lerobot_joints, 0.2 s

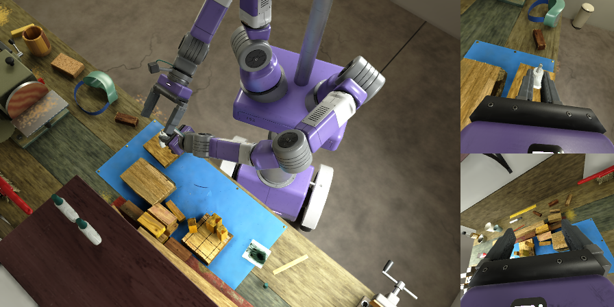R joints 53 -24 27 146 -44 -12 -132, 386 -326 398, 81 -19 -55, -38 -88 -27, 94. L joints -16 93 42 83 138 -12 -46, 286 -385 107, -22 -77 -60, -96 28 0, 19. Torso joints 323. Camera 902 66 1424, -43 -15 -89, -35 94 2
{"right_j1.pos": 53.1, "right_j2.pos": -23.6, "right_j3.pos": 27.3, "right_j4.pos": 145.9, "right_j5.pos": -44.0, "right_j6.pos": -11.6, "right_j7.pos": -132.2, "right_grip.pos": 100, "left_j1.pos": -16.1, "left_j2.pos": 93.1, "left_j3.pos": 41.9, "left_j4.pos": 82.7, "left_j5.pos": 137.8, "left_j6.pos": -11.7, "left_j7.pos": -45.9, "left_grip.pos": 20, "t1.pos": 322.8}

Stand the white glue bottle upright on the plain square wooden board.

{"right_j1.pos": 53.1, "right_j2.pos": -23.6, "right_j3.pos": 27.2, "right_j4.pos": 145.9, "right_j5.pos": -44.1, "right_j6.pos": -11.6, "right_j7.pos": -132.1, "right_grip.pos": 100, "left_j1.pos": -15.2, "left_j2.pos": 95.0, "left_j3.pos": 42.5, "left_j4.pos": 81.8, "left_j5.pos": 136.7, "left_j6.pos": -11.9, "left_j7.pos": -47.4, "left_grip.pos": 14, "t1.pos": 322.8}
